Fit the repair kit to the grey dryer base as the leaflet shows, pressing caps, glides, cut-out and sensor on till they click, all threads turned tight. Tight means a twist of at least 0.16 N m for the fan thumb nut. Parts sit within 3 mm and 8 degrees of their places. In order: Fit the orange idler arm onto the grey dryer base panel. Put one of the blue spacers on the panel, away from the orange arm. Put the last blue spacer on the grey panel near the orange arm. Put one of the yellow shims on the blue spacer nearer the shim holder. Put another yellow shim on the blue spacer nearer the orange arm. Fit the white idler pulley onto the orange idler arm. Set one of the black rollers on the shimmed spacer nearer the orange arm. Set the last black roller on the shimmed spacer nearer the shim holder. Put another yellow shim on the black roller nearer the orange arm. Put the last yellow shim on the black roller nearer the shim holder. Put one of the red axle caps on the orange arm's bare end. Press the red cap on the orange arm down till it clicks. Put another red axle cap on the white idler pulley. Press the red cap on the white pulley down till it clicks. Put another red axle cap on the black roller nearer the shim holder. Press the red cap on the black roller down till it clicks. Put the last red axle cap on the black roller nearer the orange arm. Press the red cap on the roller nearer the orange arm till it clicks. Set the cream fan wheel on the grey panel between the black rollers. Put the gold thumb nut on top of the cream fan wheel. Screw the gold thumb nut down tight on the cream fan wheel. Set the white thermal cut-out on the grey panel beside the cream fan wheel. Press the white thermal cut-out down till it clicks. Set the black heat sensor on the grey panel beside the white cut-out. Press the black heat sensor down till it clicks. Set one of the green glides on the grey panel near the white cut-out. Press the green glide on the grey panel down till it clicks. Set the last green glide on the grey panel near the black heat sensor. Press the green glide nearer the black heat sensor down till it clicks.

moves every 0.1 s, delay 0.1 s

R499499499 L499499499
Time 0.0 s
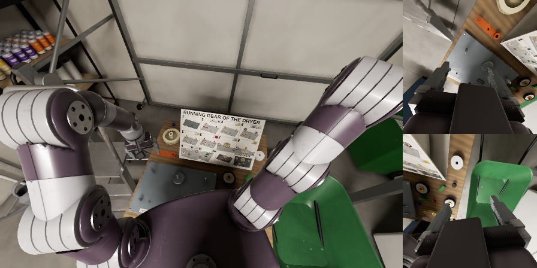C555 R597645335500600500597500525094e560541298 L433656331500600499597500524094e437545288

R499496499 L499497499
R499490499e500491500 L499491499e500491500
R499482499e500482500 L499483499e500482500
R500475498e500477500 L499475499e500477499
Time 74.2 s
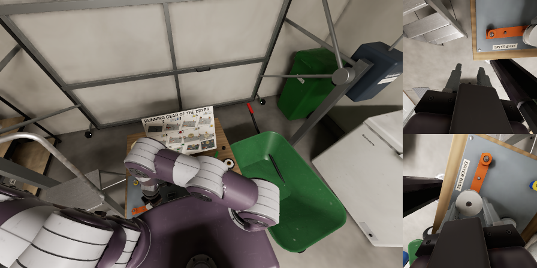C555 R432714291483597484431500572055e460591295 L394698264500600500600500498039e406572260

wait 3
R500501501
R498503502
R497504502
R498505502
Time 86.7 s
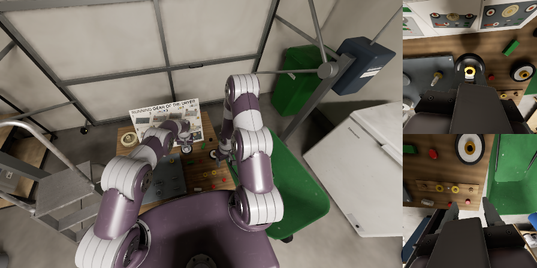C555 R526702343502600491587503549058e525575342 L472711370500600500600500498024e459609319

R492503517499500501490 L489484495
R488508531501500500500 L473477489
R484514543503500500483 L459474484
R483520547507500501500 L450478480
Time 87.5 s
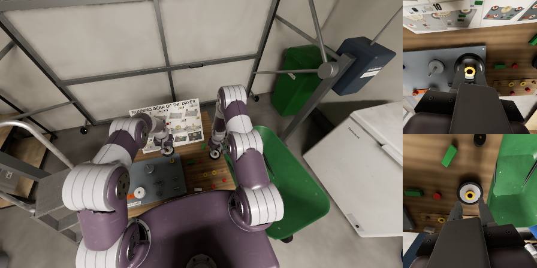C555 R518714366500600498587501549039e521589347 L443699359501600500600499498024e444590313

R500502499502500500500 L445496478
L444496478
L444496478
L444496478
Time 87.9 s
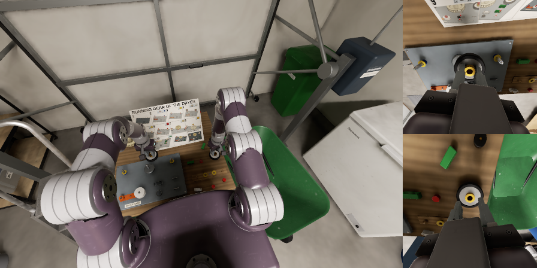C555 R517716367500600500587500549039e521591348 L421698351501600500600499498024e430587308

R500499499 L444496478
L445497478
L446497478
L445499478
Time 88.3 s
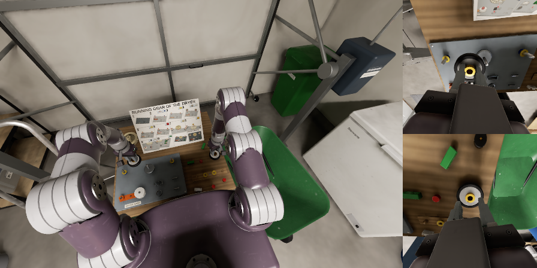C555 R517716367500600500587500549039e521591348 L398697343501600500600499498024e418585303

L450503480
L463511485
L478515491
L491513496
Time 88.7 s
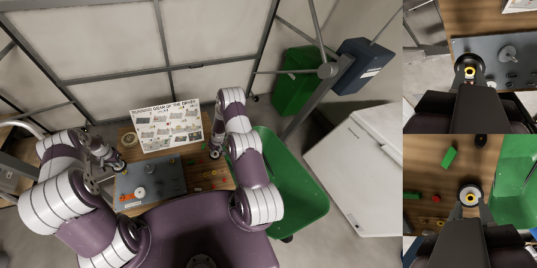C555 R518716367500600500587500549039e521591348 L381700337501600500600499498024e407588300

L498508498
L501503499
L501501499
hold
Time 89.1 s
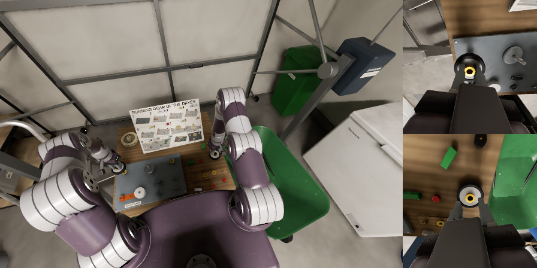C555 R517716367500600500587500549039e521591348 L379703336500600500600500498024e404591300

hold
hold
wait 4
R502499499 L502498499
hold
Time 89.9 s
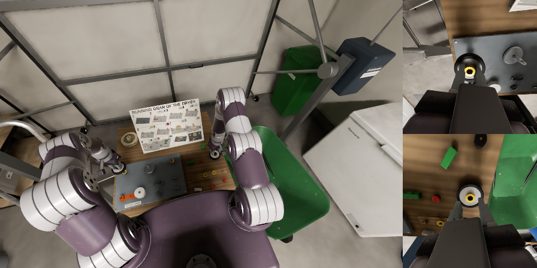C555 R518716367500600500587500549039e521591348 L379703336500600500600500498024e404592300

hold
L501499499
hold
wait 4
L501503500
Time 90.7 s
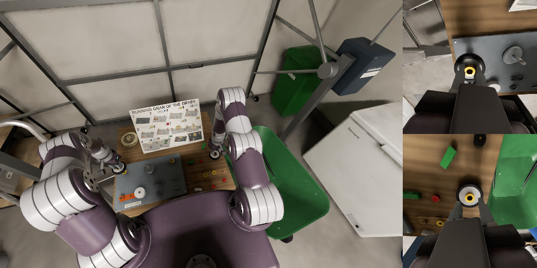C555 R518716367500600500587500549039e521591348 L379703336500600500600500498024e405591300

L502509501
L502514501
L501516500
L500510499
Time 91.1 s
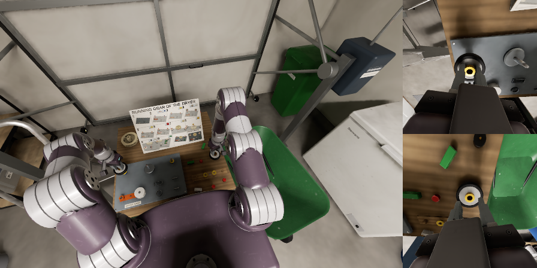C555 R518716367500600500587500549039e521591348 L380708337500600499600500498024e404594301

hold
hold
hold
L501509499
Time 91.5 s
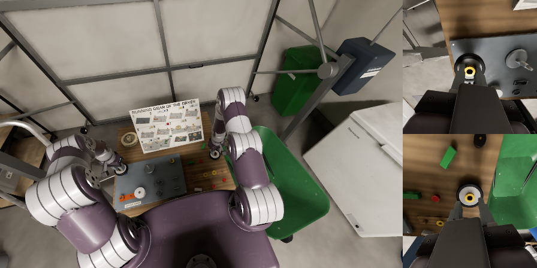C555 R518716367500600500587500549039e521591348 L380710336500600500600500498024e404597302

L501519499
L501518499
L501511499
hold
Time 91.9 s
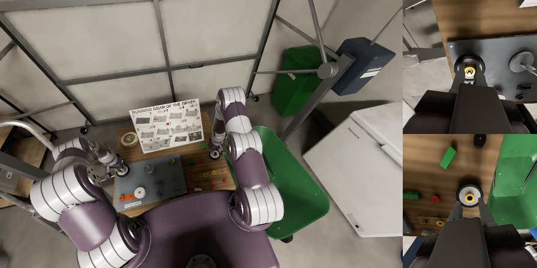C555 R518716367500600500587500549039e521591348 L380716336500600500600500498024e403602302

L501500499
hold
hold
L501499499500500500514
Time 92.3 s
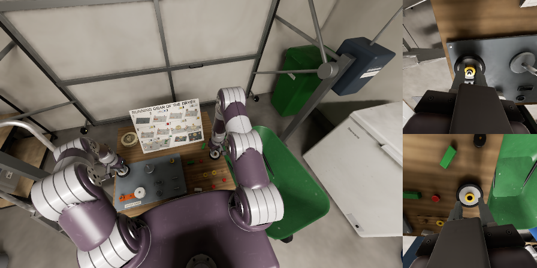C555 R518716367500600500587500549039e521591348 L380717337500600500600500498024e403603303

hold
hold
hold
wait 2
R500508501500500501500
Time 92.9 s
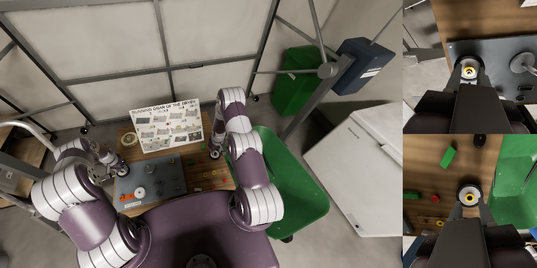C555 R518716367500600500587500549039e521591348 L380717336500600500600500498038e403603303

R499517502
R500518501
R500513500
R501507500
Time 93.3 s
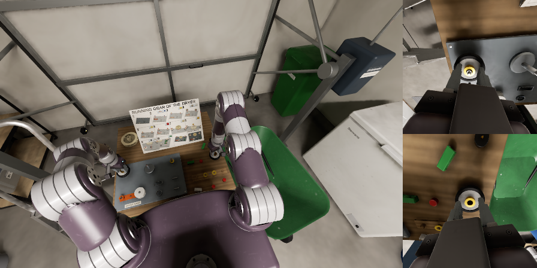C555 R517721367500600500587501549039e521596349 L380717336500600500600500498038e403603303

hold
hold
R500498499500500500461
hold
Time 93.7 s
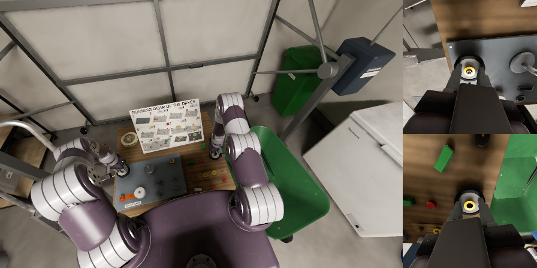C555 R518723368499600500587500549039e521598350 L380717336500600500600500498038e403603303

hold
hold
hold
hold
R500490499 L500492499
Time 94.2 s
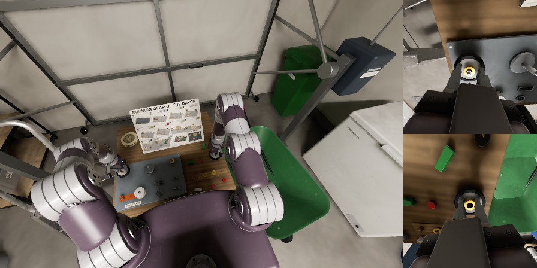C555 R517723368500600500587500549024e521598350 L380717336500600500600500498038e403603303

R497480498 L502483499
R485470496 L511472496
R472465493 L522467493
R459470490 L534471490
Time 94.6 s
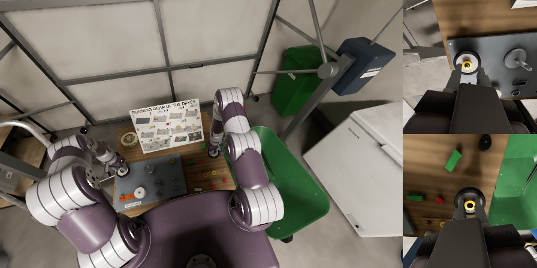C555 R513715367500600500587500549024e519591348 L382709335500600500600500498038e404597301

R450478488 L544479488500500500500e528475491
R446484488e477494490 L548485487e529479492
R445486488 L548488488
R446486488 L537491490
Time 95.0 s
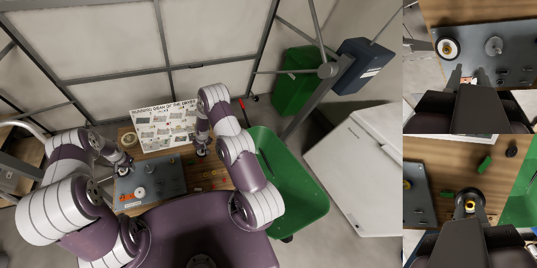C555 R493705363500600500587500549024e505583341 L400700331499600500600501498038e415584298

R445486488 L525493493
R444486488 L513496496
R444486488
R445488488
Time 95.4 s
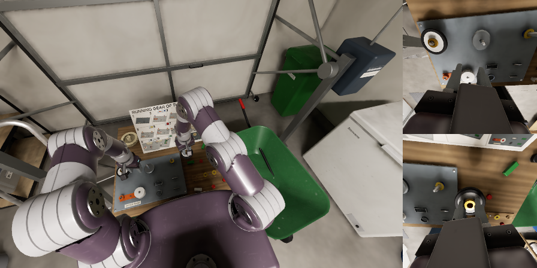C555 R470700358500600500587500549024e491581333 L408698329499600500600501498038e422580297

R448492489
R459501491
R473510494
R488512496
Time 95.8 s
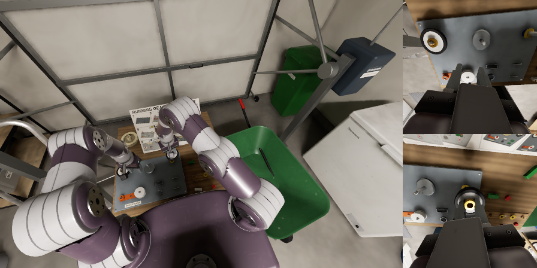C555 R451698355500600500587500549024e481583326 L409698329500600500600500498038e422580297

R497509498
R501504500
R502502500
hold
